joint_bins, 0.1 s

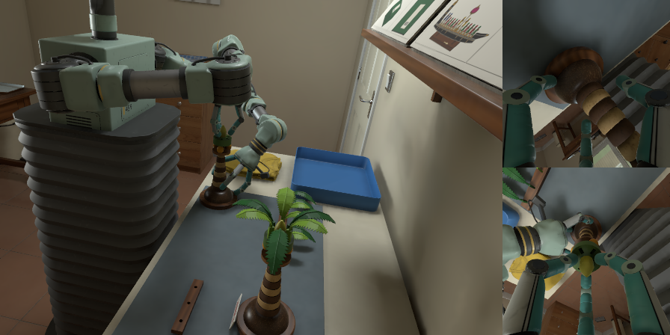R joints 97 -5 -84 104 -120 115 62, 334 117 264, 0 -1 -100, -99 -17 0, 30, tips 0 -23 146, 20 12 147, -19 11 146. L joints 66 39 -86 98 -101 100 -66, 352 126 74, -55 -32 -77, 10 -94 32, 99, tips 0 58 146, 50 -29 146, -49 -29 147. Torso joints 426. Base. Camera 571 -909 648, -12 89 -43, 98 18 10

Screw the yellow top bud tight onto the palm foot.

132 128 124 129 134 121 87 53 128 128 128 128 128 128 128 128 128 128 128 128 128 128 128 128 192 128 128 128 128 128 128 128 128 128 128 128 128 128
